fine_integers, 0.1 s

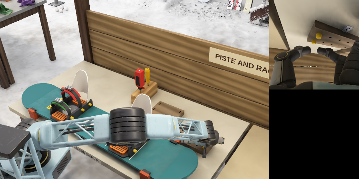R 569 -656 58, 64 3 -77, -5 100 -1, 17, tips 0 -21 158, 30 125 157, 0 19 160, -30 125 157. Base. Camera -652 -810 1239, 75 33 -58, 36 -93 -6
56852,-65608,5808,-670,24471,128,1723,0,-2139,15798,3034,12453,15720,0,1914,16024,-3034,12468,15699,0,0,0

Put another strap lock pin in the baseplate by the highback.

56770,-65581,4380,-666,24471,133,1721,0,-2147,15836,3034,12410,15750,0,1837,16011,-3034,12448,15721,1,0,-3
